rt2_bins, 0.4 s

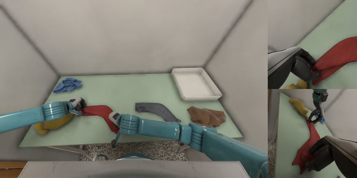R 316 98 823, 0 0 -100, 73 69 0, 34, tips 15 22 124, 21 71 125, 4 71 125. L 409 327 825, -1 0 -100, -99 -13 1, 32, tips 15 -23 124, 21 -71 125, 4 -70 125. Base. Head 0 52. Camera 132 0 1388, 61 0 -79, 0 -100 0

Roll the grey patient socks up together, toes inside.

0 127 128 142 128 127 128 164 128 128 128 128 128 128 128 128 128 129 129 147 128 126 126 170 128 128 128 128 128 128 128 128 128 128 128 128 128 128
